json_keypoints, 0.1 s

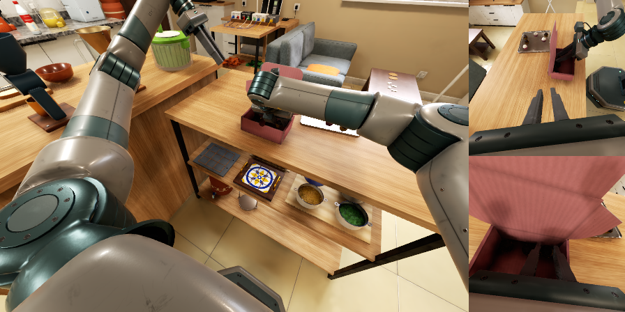R 682 193 35, 65 -7 -76, 2 -99 10, 32. L 679 469 214, 20 -58 -79, -94 -33 0, 20. Base. Camera 122 46 435, 57 37 -74, 54 -84 0
{"right": {"points": [604.9, 200.8, 126.1, 681.9, 218.5, 32.1, 682.9, 166.7, 37.5]}, "left": {"points": [654.1, 539.3, 308.6, 659.6, 462.7, 214.1, 697.6, 476.1, 214.1]}, "base": [0.0, 0.0, 0.000]}

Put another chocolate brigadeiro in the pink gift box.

{"right": {"points": [605.6, 200.3, 114.8, 682.6, 217.4, 20.9, 683.6, 166.9, 26.2]}, "left": {"points": [654.0, 539.5, 308.5, 659.5, 463.0, 214.1, 697.4, 476.3, 214.1]}, "base": [0.0, -0.1, 0.000]}
